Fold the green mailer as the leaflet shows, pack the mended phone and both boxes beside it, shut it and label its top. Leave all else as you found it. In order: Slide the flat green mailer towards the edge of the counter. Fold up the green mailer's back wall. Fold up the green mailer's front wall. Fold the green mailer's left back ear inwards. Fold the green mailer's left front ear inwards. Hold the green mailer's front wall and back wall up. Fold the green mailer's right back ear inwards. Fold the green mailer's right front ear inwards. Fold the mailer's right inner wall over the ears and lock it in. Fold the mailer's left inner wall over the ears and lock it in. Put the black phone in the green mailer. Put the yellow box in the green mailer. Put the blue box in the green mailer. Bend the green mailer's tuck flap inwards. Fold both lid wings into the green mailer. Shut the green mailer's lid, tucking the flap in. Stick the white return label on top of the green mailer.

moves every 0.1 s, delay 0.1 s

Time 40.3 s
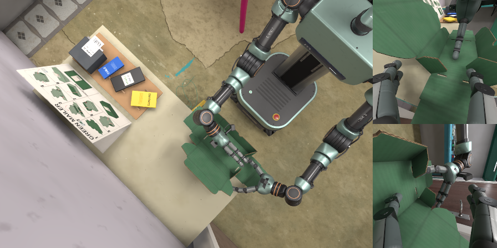C582 R555845263563535431525406475126t500425645i512574647m488574647e570829364 L562855246416541536544513589126t500573646i512427647m488427647e663836284

L500506526
L501505518t500501500
L501501506
L499496490t500502499
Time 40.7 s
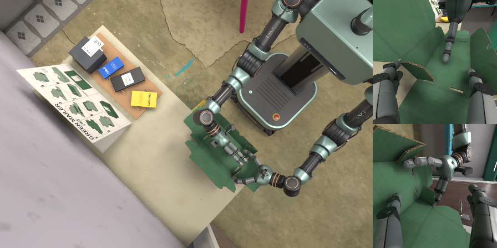C582 R555845263563535431525406475126t500425646i512574647m488574647e570829364 L561857254416541535544513589126t500572647i512425646m488427647e665841291

L498493478t500502499i500503501
L504495471t500502499
L512499472500501500500
L523503482504506502500
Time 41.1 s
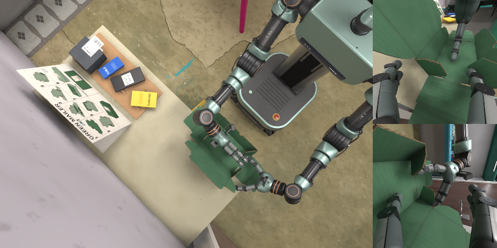C582 R555845263563535431525406475126t500425646i512574647m488574647e570829364 L562856245416541536544512589126t500574646i512427647m488427647e663837286

L530504494509512503500i500499500
L524505505510515503500
L510504510509516502500
L501505513507516501500
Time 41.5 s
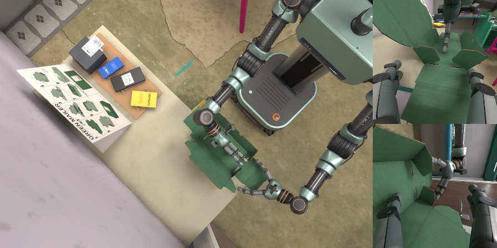C582 R555845263563536431525407475126t500425646i512574647m488574647e570829364 L572857244422532554558505581126t500574646i512426647m488427647e665832278

L497504512505514500500
L498502509503509500500
Rt500483490
hold
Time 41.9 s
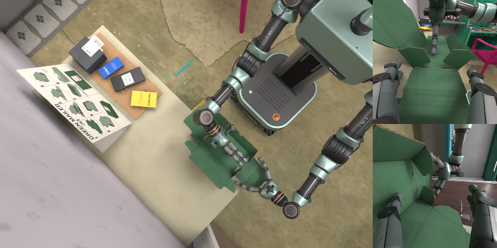C582 R555845263563535431525406475126t500425646i512574647m488574647e570829364 L572859248432527568571500571126t500574646i512426647m488427647e655824272

hold
Lt500501499i500499499m500499499
Lt500508495i500492496m500492496
Lt500518489i500482490m500481490
Lt500524483i500475485m500475485
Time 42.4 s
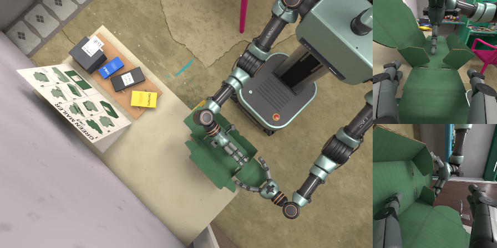C582 R555845263563535431525407475126t500425645i512574647m488574647e570829364 L572859248432528568571500571126t500576644i512425646m488425646e655824272

Lt500520484i500478485m500478485
Li500487490m500487490
hold
hold
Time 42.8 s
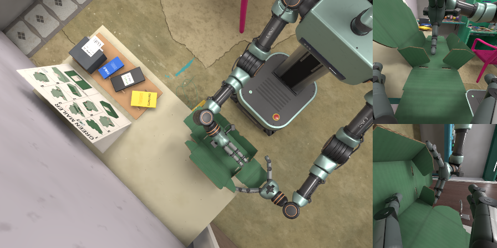C582 R555845263563535431525406475126t500425645i512574647m488574647e570829364 L572859248432528568571500571126t500600627i512400630m488400630e655824272

hold
L498501504499500501500
L495502507499501501500
L488502514
L481501520
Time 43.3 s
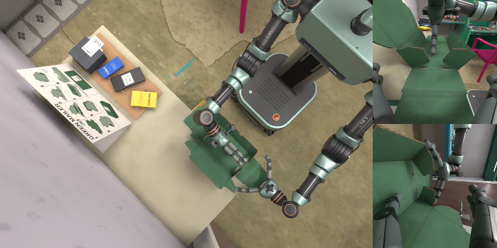C582 R555845263563535431525407475126t500425645i512574647m488574647e570829364 L571859249432528568571501570126t500601626i512399629m488398629e655824273

L479501522
L481500520
Rt500484492 L489499512
hold
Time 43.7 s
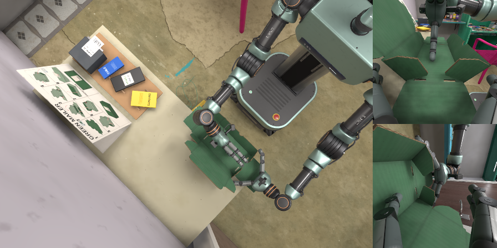C582 R555845263563535431525406475126t500425645i512574647m488574647e570829364 L563860258432528568571501570126t500601626i512399629m488398629e651827278

L500499501
L500500501
hold
Rt500483491 Lt500498503i500503503m500503503
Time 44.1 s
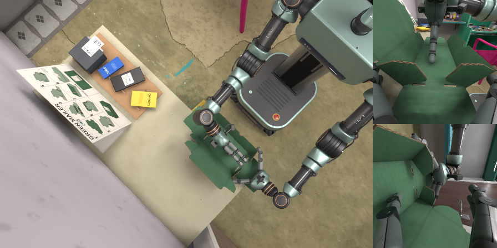C582 R555845263563535431525407475126t500425646i512574647m488574647e570829364 L562860258432528568571501570126t500601626i512399629m488398629e651827279

Lt500489510i500512509m500512509
Lt500480516i500521515m500522515
Rt500483490 Lt500477516i500524515m500524515
hold
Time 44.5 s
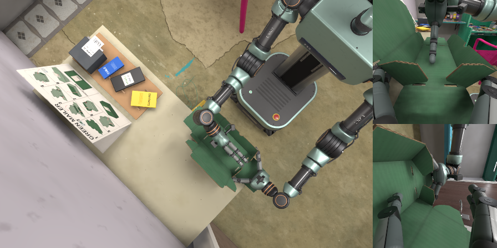C582 R555845263563535431525406475126t500425646i512574647m488574647e570829364 L563860258432528568571502570126t500589637i512409638m488412640e651827278

Li500514507m500510505
Lt500492505i500511505
Lt500492504i500510504
Lt500491504i500510504
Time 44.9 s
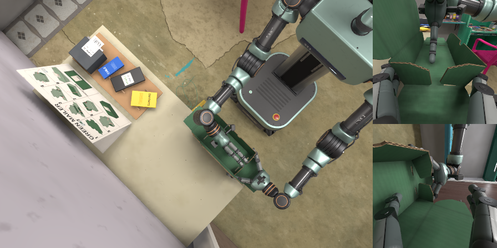C582 R555845263563536431525407475126t500425645i512574647m488574647e570829364 L563859257432527568571501570126t500580644i512422645m488426647e651827278

Lt500491503i500509503
Lt500492503
L498500502t500498501i500502501m500509500
L500497501501499498500t500497502i500502501m500503501
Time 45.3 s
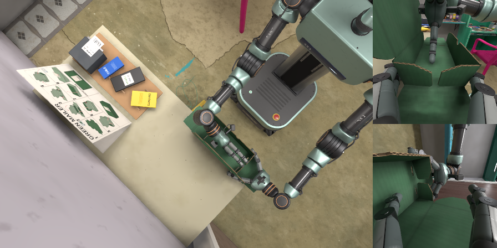C582 R555845263563536431525407475126t500425645i512574647m488574647e570829364 L563859257432527568571501570126t500574646i512428647m488426647e651827278

L501495500503498497500t500491503i500506502m500504502
L502493499503498497500t500485505i500511504m500506503
R500505503 L502493498503499497500t500486504i500511503m500509503
R500501503 Li500509502m500509502
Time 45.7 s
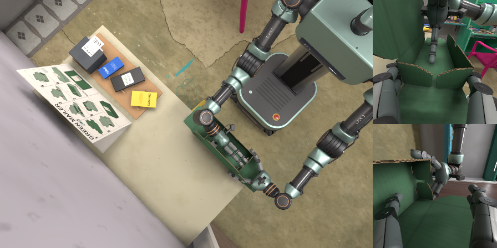C582 R555845263563535431525406474126t500425645i512574647m488574647e570829364 L564858257432528568570496571118t500567648i512433649m488432649e652828278

R500497503 Lm500509502
R500494503501499500500 Lt500492502m500509502
R496494509t500488494 Lt500491502
R488495519501501501500t500492496 L501497500500499500500t500490502
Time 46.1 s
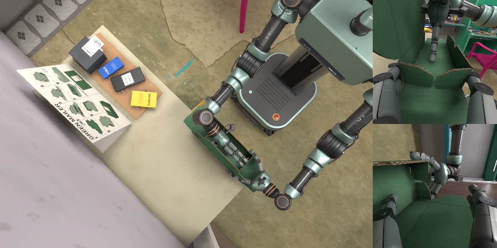C582 R554842263563536431524407474126t500416641i512574647m488574647e570828364 L564858257433527569570495571117t500568648i512434649m488433649e652827278

R478497530501503501500t500497498 L501498500
R472497538501503501500t500501500 L502499500499498500500
R467497542501503501500t500504502
R465496542501503501500t500509505
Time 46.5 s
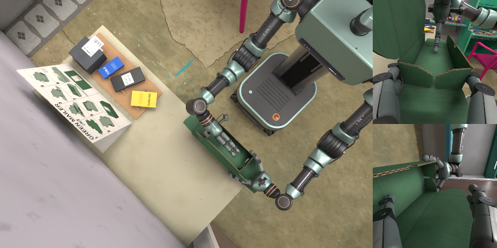C582 R545841275560538430525407472126t500413640i512574647m488574647e566832371 L564857256431528567569495572117t500567648i512434649m488433649e653828278

R463497538502504499500t500510505 L501499500501499500500t500492502m500510502
R461499534503505497500t500508504
R460500530503506494500
R458499529503507492500t500502501 Lt500490502i500507501m500512502
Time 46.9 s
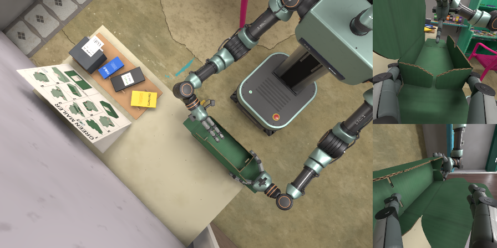C582 R528841290556539427521408467126t500423645i512574647m488574647e556832383 L564857256431527567568495573117t500567647i512434649m488433648e654828278

R459499528503507492500
R461499526504508491500
R465502517506513487500
R465505506509520480500 L501499501
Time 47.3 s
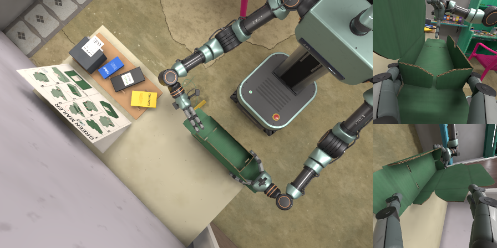C582 R511841301553535423504408461126t500425646i512574647m488574647e546827391 L564857256431527567568495573116t500567647i512435648m488434648e654828278

R465509495512526473500
R464511489513530469500
R467511487512531469500 L501499501
R472510488510527473500
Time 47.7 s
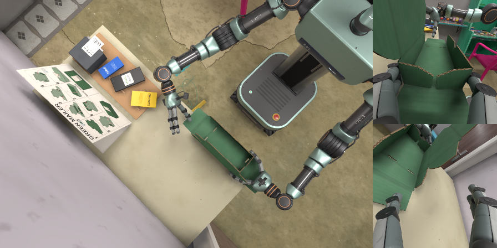C582 R495845298534532412453425454126t500425646i512574647m488574647e543824392 L564857256431527567568495573116t500567647i512435648m488434648e654828278

R480507491507519481500
R491502496504510492500
hold
R502499501500500500500
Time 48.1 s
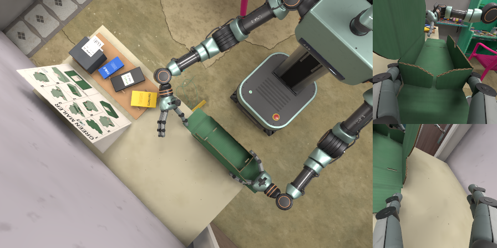C582 R487848295521534408428442462126t500425646i512574647m488574647e543824391 L564857256431527567568495573116t500567647i512435648m488434648e654828278

hold
hold
hold
hold
hold
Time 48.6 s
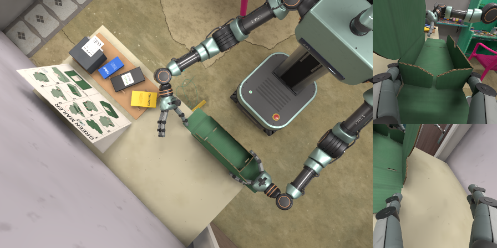C582 R487848295521534408428442462126t500425646i512574647m488574647e543823390 L564857256431527567568495573116t500567647i512435648m488434648e654828278

R502498501 L502498501
hold
R502498501 Li500505501m500513503
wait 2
R496505491501508492500
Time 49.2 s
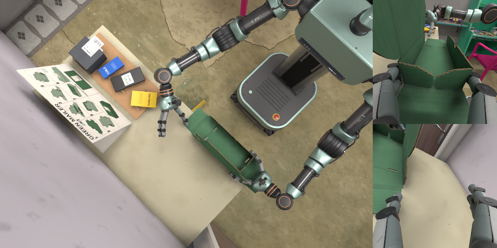C582 R488847295521534408428442462126t500425646i512574647m488574647e543824391 L564857256431527567568495573116t500567647i512435648m488434648e654829279

R491511481502515484500
R489515475503518480500
R492514474503516482500
R506512473502511488500
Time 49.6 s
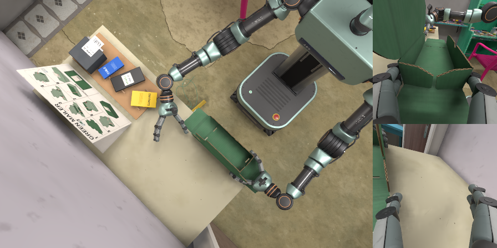C582 R483853287511534406411461476126t500425646i512574647m488574647e544822386 L564857256431527567568495573116t500567647i512435648m488434648e654829279

R521508477
R527502496
R526497516
R523496522
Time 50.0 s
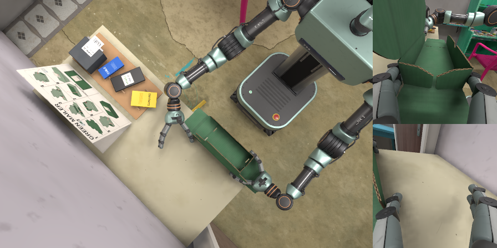C582 R491855281507534406407468482126t500425646i512574647m488574647e550826383 L564857256431527567568495573116t500567647i512435648m488434648e654829279

R522498517
R522499509
R522500503
R523500498t500498499
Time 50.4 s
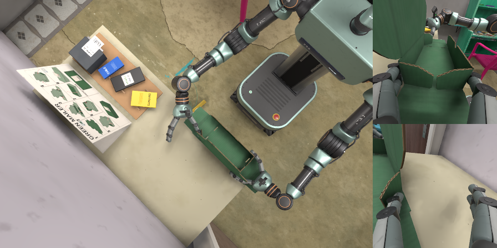C582 R499855287506534406407467482126t500427647i512574647m488574647e557836392 L564857256431527567569495572116t500568647i512436648m488434648e654828278

R523500494t500496498
R522499488t500493497
R518499483t500491496
R512498480t500494497
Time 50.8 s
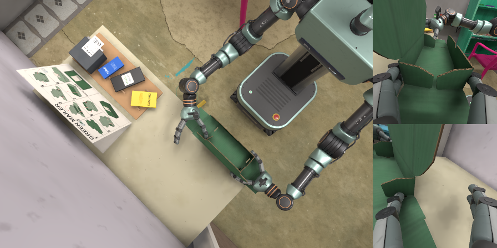C582 R508855284507534406407467481126t500426646i512574647m488574647e563840392 L564857256431527567569495572116t500568647i512436648m488435648e654828278

R507498480t500496498
R504498487t500498499
R502499496
R500499505t500501501
